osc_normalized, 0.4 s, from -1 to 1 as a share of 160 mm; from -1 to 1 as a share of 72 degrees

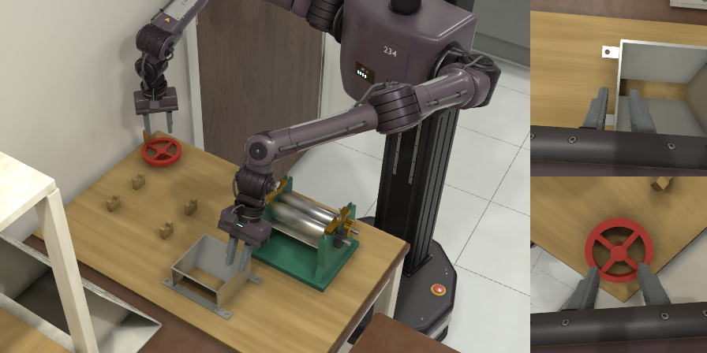R 486 -445 114, 0 0 -100, 84 -54 0, 46. L 661 49 110, 37 8 -93, 20 -98 0, 24. Base. Camera 1427 916 1432, -52 -52 -67, -71 70 0

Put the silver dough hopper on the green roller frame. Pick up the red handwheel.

[0.001, 0.001, -0.251, -0.004, -0.005, 0.007, 0.16, 0.051, 0.008, -0.119, -0.005, 0.005, 0.007, 0.56, 0.000, 0.000, 0.000]
